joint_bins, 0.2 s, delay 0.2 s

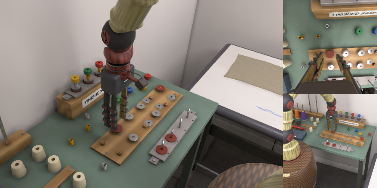R joints 15 15 35 100 0 30 -17, 520 -130 65, 0 0 -100, 3 -100 0, 46. Torso joints 250. Camera 147 349 623, 42 -68 -60, -82 -57 7

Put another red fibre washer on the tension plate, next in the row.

128 132 130 126 128 124 128 89 128
